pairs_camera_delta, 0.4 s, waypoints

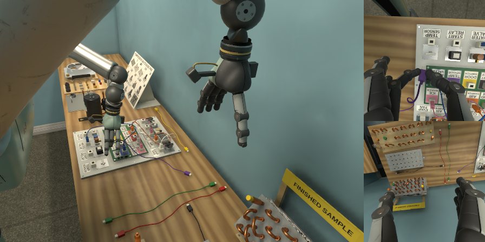R 95 -1 551, -5 85 53, -38 -50 78, 126, tips 0 -75 145, 23 74 147, 0 74 147, -23 74 147. L -326 97 1085, -22 90 39, -42 -45 79, 8, tips 0 11 142, 23 -78 145, 0 -14 146, -23 -78 145. Base. Camera 807, 5 -85 -53

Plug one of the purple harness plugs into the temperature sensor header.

R: position x=+0 y=+0 z=+0 rotation rx=+0.1 ry=+0.0 rz=+0.0 | L: position x=-1 y=+59 z=-57 rotation rx=-11.2 ry=-12.0 rz=+20.4 grip=-8 thumb thumb_x=+0 thumb_y=-30 thumb_z=-19 index index_x=+0 index_y=+2 index_z=+1 middle middle_x=+0 middle_y=+51 middle_z=-41 ring ring_x=+0 ring_y=+3 ring_z=+2 | base forward=+0 left=+0 turn_left=+0.0
